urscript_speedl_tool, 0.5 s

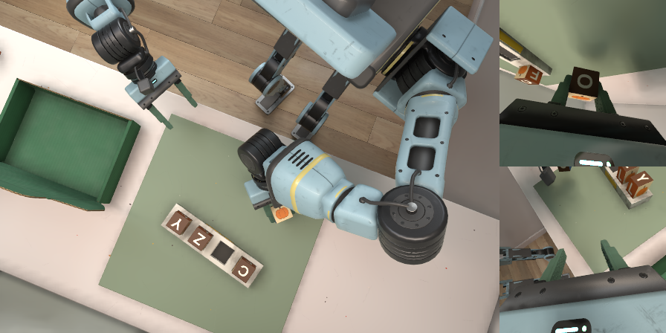R -163 878 221, 48 71 -52, -73 0 -68, 66. L 73 917 -10, 25 77 -59, 92 0 39, 41. Base. Camera 1839, 0 99 11, 100 0 0

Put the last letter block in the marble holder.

speedl(in_tool([0.000, 0.000, 0.000, 0.00, 0.00, 0.00]), a=5) # right
rq_move(102) # right
speedl(in_tool([0.010, -0.118, -0.002, 1.01, 0.00, 1.20]), a=5) # left
rq_move(183) # left
set_base([0.000, 0.000, 0.000])
